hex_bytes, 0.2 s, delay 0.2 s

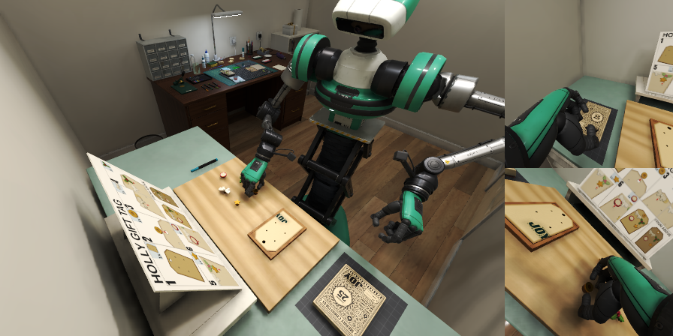R 12 662 594, -4 100 -5, -61 -7 -79, 17, tips 17 24 106, 17 70 108, 7 43 74, -10 40 66, -21 39 60. L 326 523 330, -65 76 -10, 8 20 98, 14, tips 17 -26 106, 17 -68 108, 7 -43 74, -10 -40 66, -21 -39 60. Base. Camera 1543, 0 67 74, 100 0 0

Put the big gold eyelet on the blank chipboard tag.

8017FD83E800800800D11800800800800800800800800800800800800800800800800800800800800800D98800800800800800800800800800800800800800800800800800800
